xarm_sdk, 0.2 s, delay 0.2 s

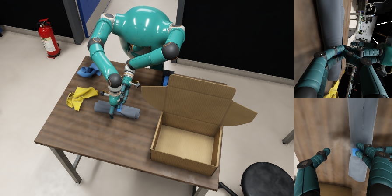R 665 -2 73, 15 -7 -99, -99 -1 -14, 64, tips 0 -41 146, 12 40 147, -12 40 147. L 583 11 70, 94 0 -34, 34 -1 94, 0, tips 0 4 145, 12 -5 146, -12 -3 146. Base. Camera 1329 351 1184, -58 -14 -80, -25 97 1
right.set_servo_cartesian([664.7, -1.6, 73.3, -171.6, -4.2, -90.0])
right.set_gripper_position(433)
right.move_thumb(0.0, -41.5, 145.7)
right.move_index(11.5, 39.9, 146.6)
right.move_middle(-11.5, 39.8, 146.7)
left.set_servo_cartesian([583.1, 10.9, 70.0, 109.8, -0.2, 89.7])
left.set_gripper_position(0)
left.move_thumb(0.0, 4.2, 144.8)
left.move_index(11.5, -4.6, 146.1)
left.move_middle(-11.5, -3.3, 146.4)
base.move(0.0, 0.0, 0.0)

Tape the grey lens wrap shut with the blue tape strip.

right.set_servo_cartesian([664.4, -1.7, 70.0, -171.5, -4.5, -89.9])
right.set_gripper_position(456)
right.move_thumb(0.0, -42.1, 145.6)
right.move_index(11.5, 40.4, 146.7)
right.move_middle(-11.5, 46.7, 147.0)
left.set_servo_cartesian([588.5, 10.7, 58.4, 110.4, -0.2, 89.7])
left.move_thumb(0.0, -1.2, 142.0)
left.move_index(11.5, -1.1, 144.4)
left.move_middle(-11.5, 1.9, 144.3)
